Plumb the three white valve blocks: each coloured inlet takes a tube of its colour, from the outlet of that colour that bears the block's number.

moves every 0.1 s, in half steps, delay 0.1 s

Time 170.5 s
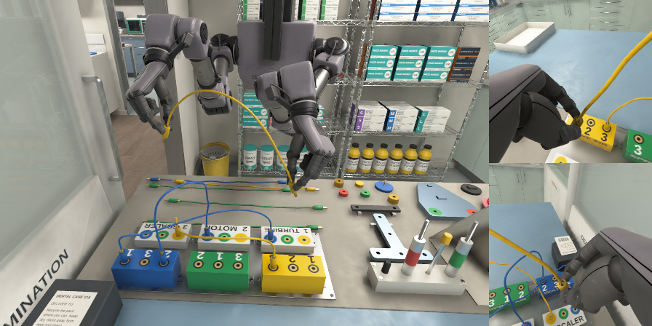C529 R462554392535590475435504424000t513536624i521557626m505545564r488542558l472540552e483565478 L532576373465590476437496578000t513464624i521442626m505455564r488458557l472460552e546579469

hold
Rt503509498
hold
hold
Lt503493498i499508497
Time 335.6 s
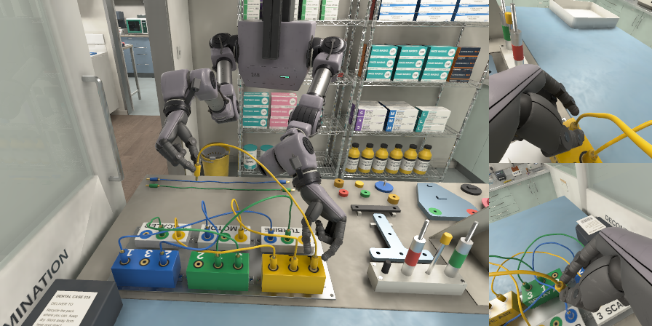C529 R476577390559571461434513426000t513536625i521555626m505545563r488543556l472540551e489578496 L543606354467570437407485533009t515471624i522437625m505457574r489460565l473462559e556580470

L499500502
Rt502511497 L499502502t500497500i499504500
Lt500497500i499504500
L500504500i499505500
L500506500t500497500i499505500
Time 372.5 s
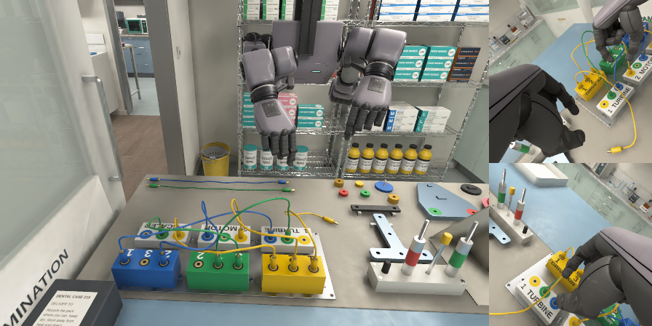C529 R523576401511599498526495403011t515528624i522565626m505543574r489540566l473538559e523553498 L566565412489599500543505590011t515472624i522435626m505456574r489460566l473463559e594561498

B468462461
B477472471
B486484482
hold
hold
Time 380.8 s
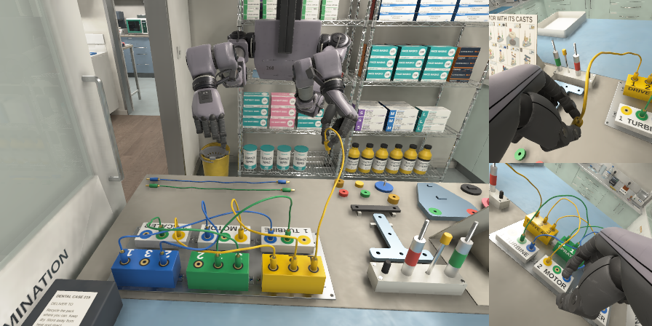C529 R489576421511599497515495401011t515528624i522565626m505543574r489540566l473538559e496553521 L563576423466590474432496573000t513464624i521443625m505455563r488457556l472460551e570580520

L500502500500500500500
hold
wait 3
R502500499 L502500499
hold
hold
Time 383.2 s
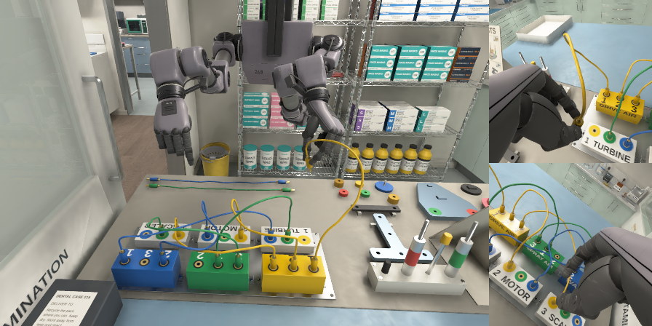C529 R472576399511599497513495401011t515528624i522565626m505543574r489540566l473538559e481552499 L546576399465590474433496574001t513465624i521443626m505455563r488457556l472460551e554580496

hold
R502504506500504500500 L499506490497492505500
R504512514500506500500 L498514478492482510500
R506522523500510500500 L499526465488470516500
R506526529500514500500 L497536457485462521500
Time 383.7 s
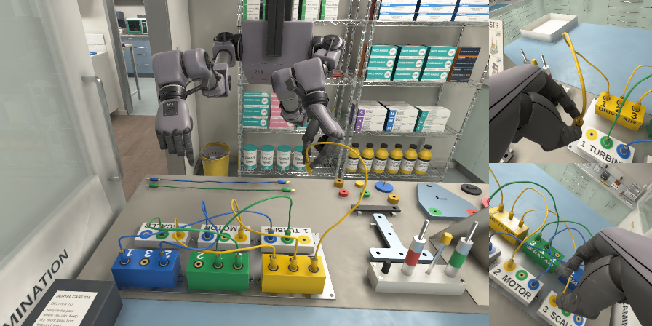C529 R472578400511599496510495401011t515528624i522565626m505543574r489540566l473538559e482556499 L545578396464588469428495569001t513465624i521443626m505455563r488457556l472460551e554580495

R507528533500518500500 L496552455484458523500t503489497i499510496
R508526535502518499500 L497566457484456523500
R507528533502516499500 L497586466483458521500t503487496i499512495
R506526531500516500500 L496598472485464521500t503485495i499513494
R508524529500514500500 L498598484489476513500t504483494i499515493
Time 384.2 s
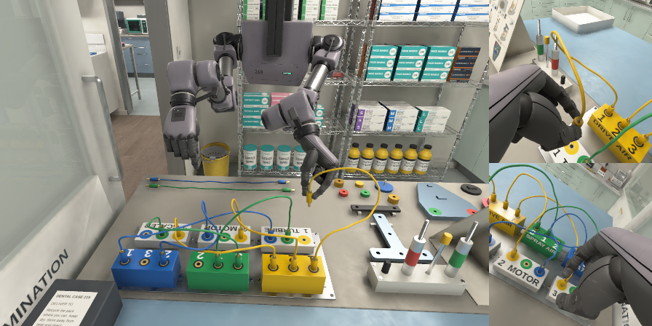C529 R474584408511599494495495400011t515528624i522565626m505543574r489540566l473538559e487572504 L545594384464575444409487540001t513465624i521444625m505455563r488457556l472460551e555582496

R507522527502512499500 L500590492494486508500t505482493i499517492
R505516517502508499500 L499564498t505480493i498518492
R503510510500506500500 L499540498t505486496i499513495
L499518498t504492498i499508497
hold
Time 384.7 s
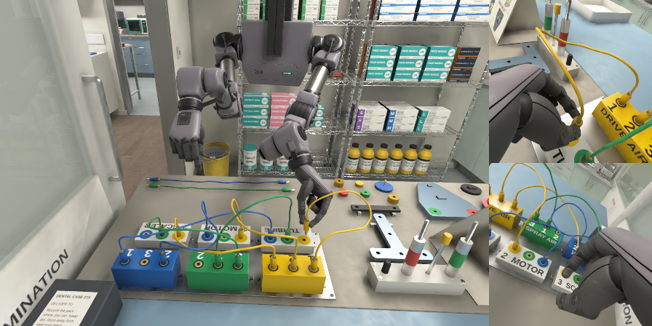C529 R475589414510599494486495401011t515528624i522565626m505543574r489540566l473538559e492579509 L544611382466571438407483533000t512464624i521443625m505455563r488457556l472460551e557586498

hold
hold
hold
hold
R501500502 L501498502
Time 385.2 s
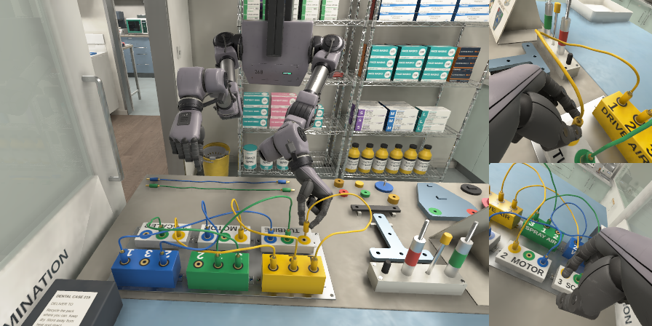C529 R475588414510599494487495401011t515528624i522565626m505543574r489540566l473538559e492579509 L544611382466571438407483533001t513465624i521443625m505455563r488457556l472460551e557586498

R499500502
hold
hold
hold
L498506501
L498510501
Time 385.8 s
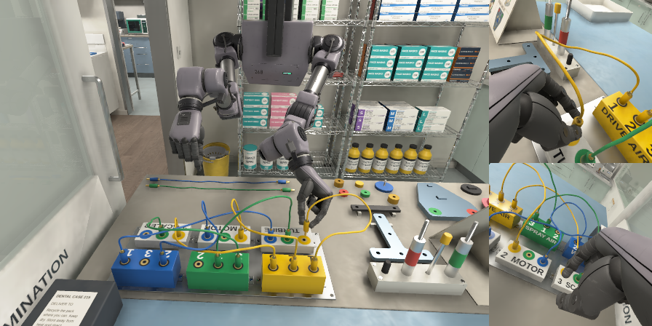C529 R475588414510599494487495401011t515528624i522565626m505543574r489540566l473538559e492580509 L544611382466571438407483533001t513465624i521443625m505455563r488457556l472460551e557586498

L498514501
L500514500
L500516500
L500514500
L500512500
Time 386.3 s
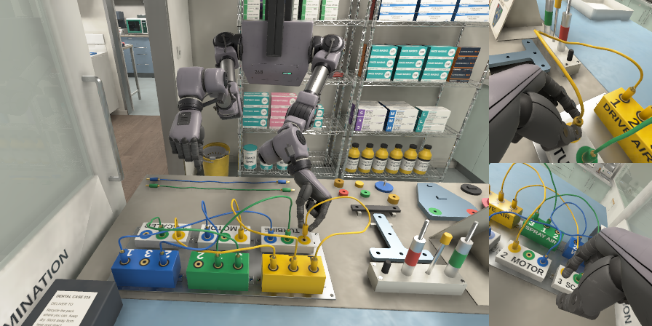C529 R475588414510599494487495401011t515528624i522565626m505543574r489540566l473538559e492580509 L544614382466570438407483533001t513465624i521443625m505455563r488457556l472460551e557586499

L500506500
L500504500
hold
hold
hold
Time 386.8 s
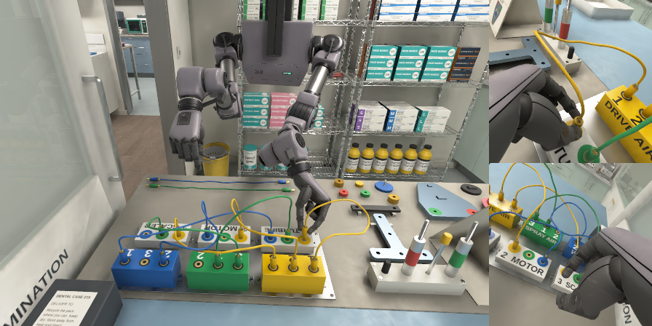C529 R475588414510599494487495401011t515528624i522565626m505543574r489540566l473538559e492580509 L544616382466570438407483533001t513465624i521443625m505455563r488457556l472460551e558587499

hold
L500504500
hold
Lt502490497i499509497
Lt502487496i499511496
Lt503485495i499513495
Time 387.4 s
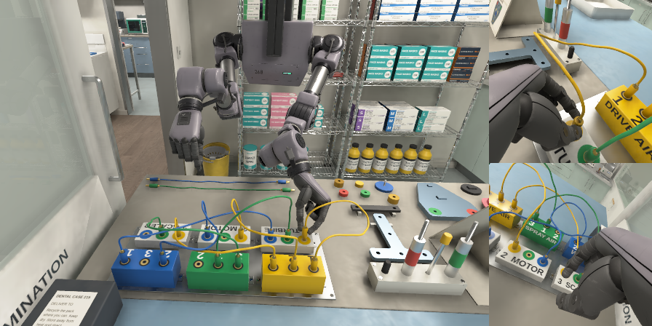C529 R475588414510599494487495401011t515528624i522565626m505543574r489540566l473538559e492580509 L544616382466570438407483533001t514465624i521443625m505455563r488457556l472460551e558587499

Lt503483494i499516493
L501506502t504477491i498521490
L500510500t505475490i498524488
L502514499
L502518501
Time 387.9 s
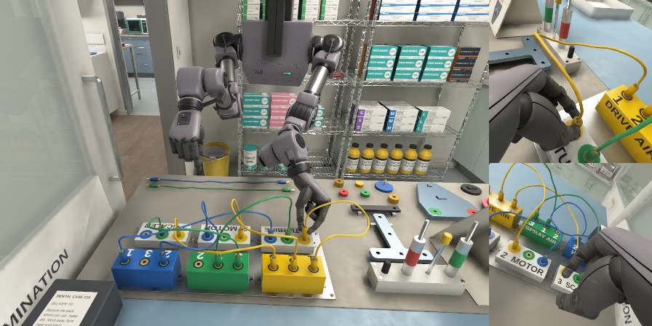C529 R475588414510599494487495401011t515528624i522565626m505543574r489540566l473538559e492580509 L544616382465570438407483533000t512464624i521444625m505455563r488457556l472460551e558587499

L503522503
L503524503
L503522503
L503526503
L504526505
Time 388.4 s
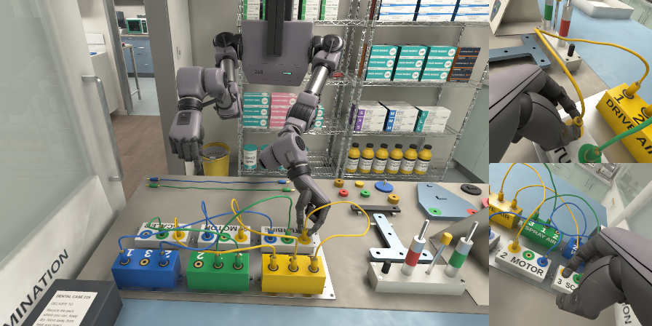C529 R475588414510599494487495401011t515528624i522565626m505543574r489540566l473538559e492580509 L544618382465570437407483533000t512464624i521445625m505455563r488457556l472460551e558587499

hold
hold
hold
hold
L501516504t504478492i498520491
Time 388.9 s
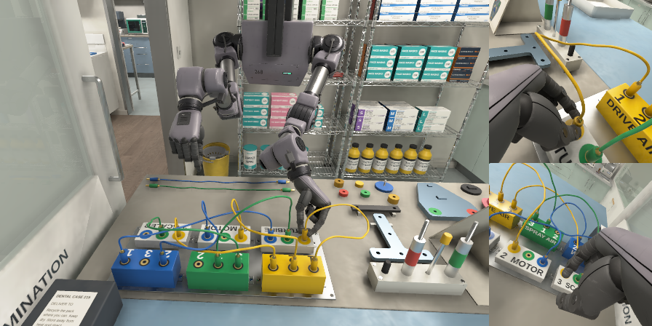C529 R475588414510599494487495401011t515528624i522565626m505543574r489540566l473538559e492580509 L544618382465569437407483533000t513464624i521445625m505455563r488457556l472460551e558588499

L501508502t501491497i499508497
L499502502t500501500i500499500
L498496501501500498500
L498488501t501501500
L498482501499500498500i500500499
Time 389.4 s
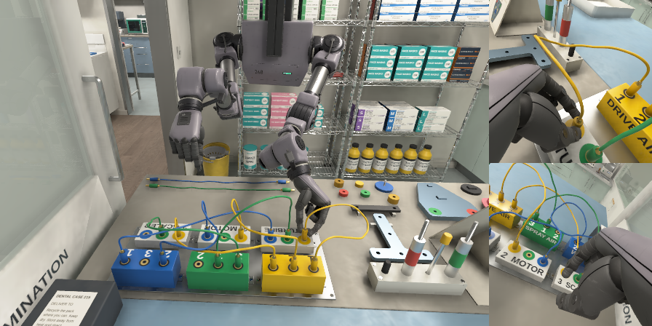C529 R475589414510599494487495401011t515528624i522565626m505543574r489540566l473538559e492580509 L544618382466571438407484533003t512466624i521442625m505455563r488457556l472460551e558587499

L498478499498500499500t501502500i500499500
L498482499t501505500i501495500m500501502r500501502l500501502
L500488500499500498500t501505500m500501506r500501505l500501504
L500496500t501503500r500501505l501502506
Lt501501500i500498500m500500506r500501505l500502505
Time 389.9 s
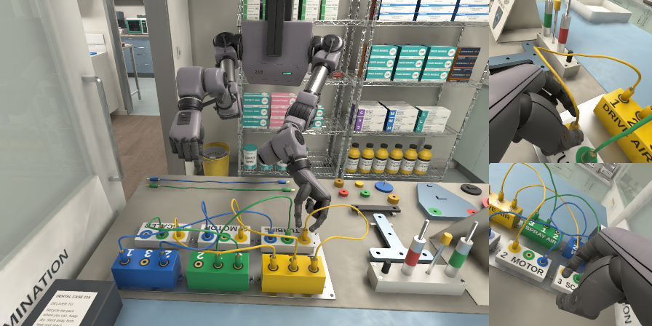C529 R475588414510599494487495401011t515528624i522565626m505543574r489540566l473538559e492580509 L544614382467571437407485533009t514471624i522438625m505456567r488458559l473461553e557586499

Lm500500506r500501505l500501504
Lr500501504l500500503
Lr500501503
Lm500500501
L500498500
Lm500500501
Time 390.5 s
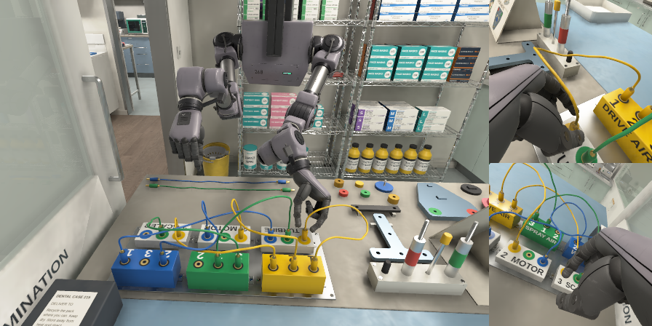C529 R475588414510599494487495401011t515528624i522565626m505543574r489540566l473538559e492580509 L544614382467571437407485533010t514472624i522437625m505456574r489460565l473462559e557586499

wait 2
Lt501496500i500502500
L501502502t501495500i500503500
Li500504500
Lt500496500i500504500
L500504500t500496500i500504500
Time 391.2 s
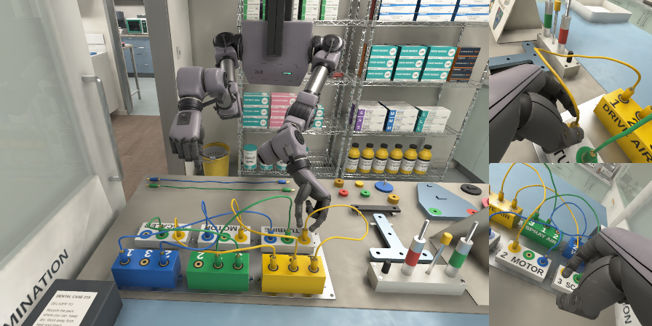C529 R475588414510599494487495401011t515528624i522565626m505543574r489540566l473538559e492580509 L544614382467571437407485533005t515467624i522439625m505456574r489460566l473462559e557586499

L500506500t500496500i500504500
L501510502t500496500i500504500
L501512502t500496500i500504500
L502514501t500499500i500504500
L502518501t500499499i500501499
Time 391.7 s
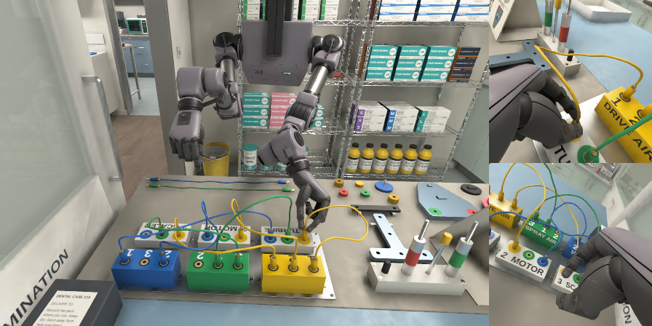C529 R475588414510599494487495401011t515528624i522565626m505543574r489540566l473538559e492580509 L544615383467570437407486533000t515463625i521444626m505456574r489460566l473462559e557587499

L501524504t500491497i499506497m500500499r500500499l500500499
L502528506m500500498r500500498
L502530508m500500497l500500498
L502536508t500491497
L502540508
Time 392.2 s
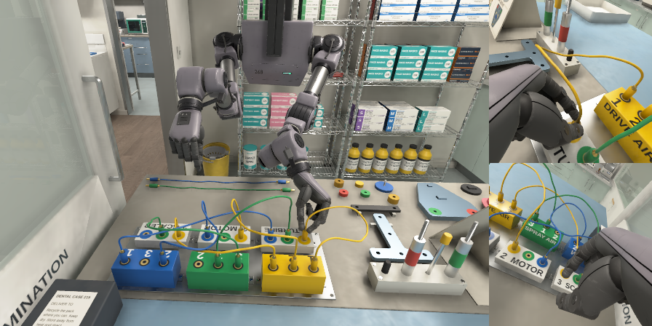C529 R475588413510599493487495401011t515528624i522565626m505543574r489540566l473538559e492580509 L544616382467569436407486533000t516464625i521445625m505456573r489460564l473462558e558588500

L501544510t499489497i499508497m500500498r500499499l500500499
Li499510497r500499498
Lt499486496i499511496
hold
Lt499484495i499513495m500500499r500500499l500499499
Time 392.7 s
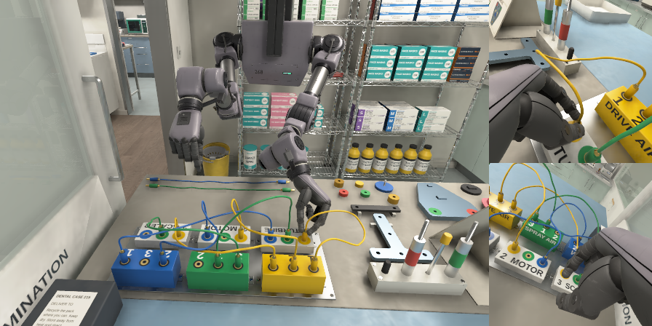C529 R475588413510599493487495401011t515528624i522565626m505543574r489540566l473538559e492580509 L544617382467569436407486533000t518465625i521445625m505456570r489459562l473462557e558588500

Lt499483494i499514494r500500499
L500528508t499482494i499515494m500500498r500500498l500499498
L500518508t500480493i499516493m500500498
L500510506t500480493m500500497r500499498l500500498
L499500502t500479492i499518492m500500497r500499498l500500498
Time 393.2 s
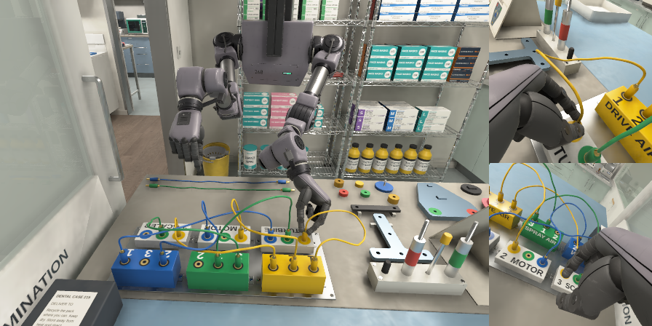C529 R475588413510599493487495401011t515528624i522565626m505543574r489540566l473538559e492580509 L544617382467569436407486533000t517464625i521446625m505456568r488459560l473461554e558588500

L501494502r500499498l500499498
L500486500t500485495i499513495m500499498r500499498
L499484498t501484495i499514494
Lt502484494i499515493l500500499
Lt503484494i499517492m500500499r500500499
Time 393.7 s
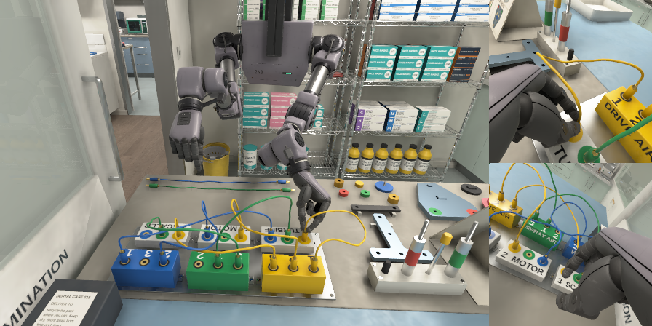C529 R475589414510599494487495401011t515528624i522565626m505543574r489540566l473538559e492580509 L544615382467571438407485533000t514458623i521446625m505455564r488457557l472460552e557586499

Lt503491497i499513495
Lt503497499i500506498m500501500r500501500
Lt503496499i499506498m500500501r500501501l500500501
Lt503494498i499508496
Lt503493498i499510496m500500501r500500501
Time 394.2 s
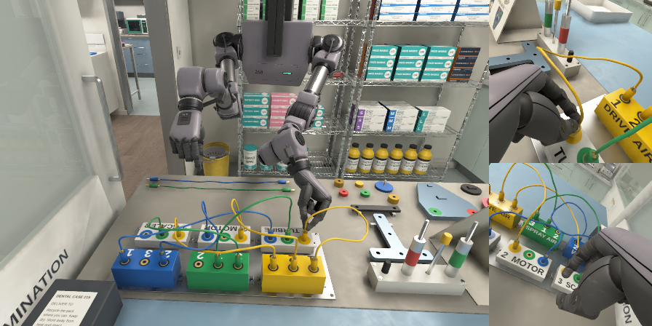C529 R475588414510599494487495401011t515528624i522565626m505543574r489540566l473538559e492580509 L544614382467571438407486533000t513455622i521449624m505456564r488458557l472460552e557586499

Lt504491497i499511495
Li499512494r500499500
Lt504493498i499510496m500500499l500500499
Lt504499500i500504499m500500501l500501500
Lm500500502r500501502l500501501
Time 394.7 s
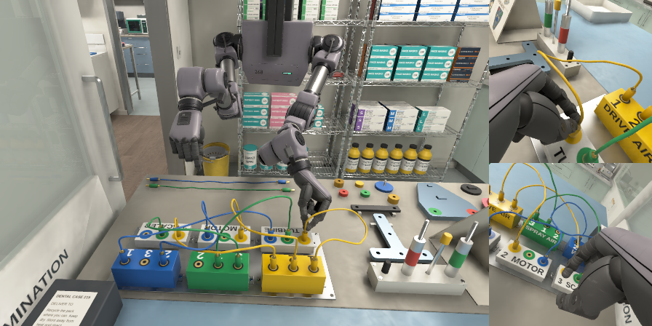C529 R475589414510599494487495401011t515528624i522565626m505543574r489540566l473538559e492580509 L544614382467571437407486533000t512454622i521449625m505456565r488457557l472460552e557586499

Lt504497500i500506498l500501502
Lt503495499i499507497
Lt503494498i499509496
Lt504492497i499510496
R501498498 Lt504494497i499509496
